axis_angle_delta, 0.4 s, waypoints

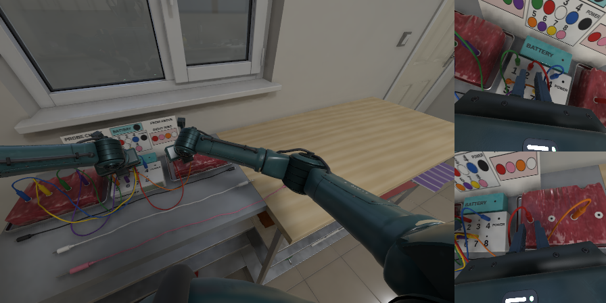R 633 32 102, 66 21 -72, 30 -95 0, 19. L 618 230 95, 61 22 -76, 34 -94 0, 19. Base. Head -14 39. Camera 113 -21 514, 75 -19 -63, -25 -97 0

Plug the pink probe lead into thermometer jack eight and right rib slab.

right position: -5.1 -5.0 3.3; rotation: -0.69 0.51 0.51 15.6
left position: -4.2 -0.8 3.7; rotation: 0.44 0.62 -0.65 14.4
